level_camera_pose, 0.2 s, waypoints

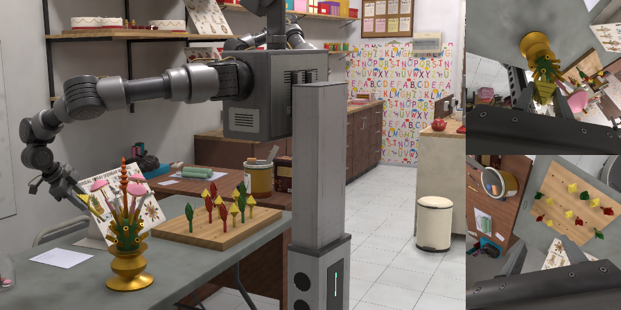R -23 270 2356, -12 94 31, 16 32 -93, 68. L -470 461 1654, 50 77 40, -2 -45 89, 37. Base. Camera 769, 0 19 98, 100 2 0
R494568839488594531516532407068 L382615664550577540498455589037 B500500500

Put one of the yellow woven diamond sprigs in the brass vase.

R494567839 L384618665550577540498454589000
